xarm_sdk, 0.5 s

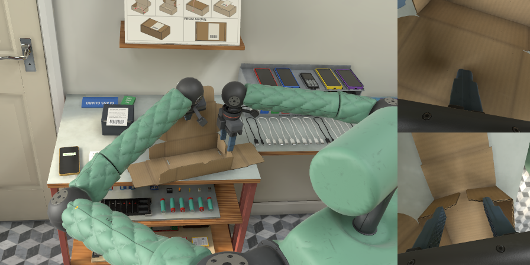R 785 -107 79, 1 0 -100, -100 2 -1, 57. L 871 19 158, 49 -21 -85, 6 98 -20, 0. Base. Camera -291 508 1062, 72 -33 -61, -36 -93 8
right.set_servo_cartesian([785.4, -107.4, 79.3, -179.6, 0.1, -90.9])
right.set_gripper_position(438)
left.set_servo_cartesian([871.3, 18.8, 158.4, -166.6, 29.4, -176.9])
left.set_gripper_position(0)
base.move(0.0, 0.0, 0.0)

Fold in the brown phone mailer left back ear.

right.set_servo_cartesian([783.5, -107.3, 65.8, -180.7, 0.2, -90.9])
right.set_gripper_position(444)
left.set_servo_cartesian([819.7, 83.3, 133.4, -160.4, 25.7, -176.3])
left.set_gripper_position(1)
base.move(-0.1, 0.1, 0.0)
